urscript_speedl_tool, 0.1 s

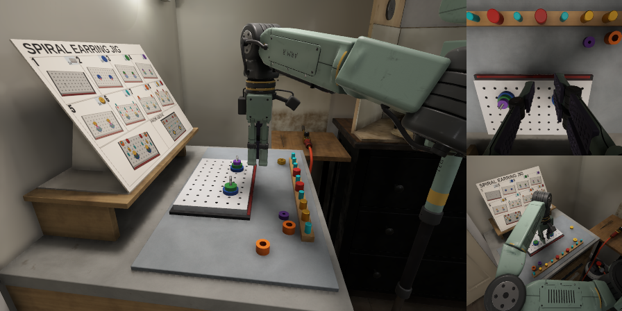R 57 230 562, 0 100 1, -14 1 -99, 28. Base. Camera 345, 0 38 92, 100 1 0

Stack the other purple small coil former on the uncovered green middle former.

speedl(in_tool([0.124, 0.177, 0.070, 0.00, 0.00, 0.00]), a=5)
rq_move(195)
set_base([0.000, 0.000, 0.00])
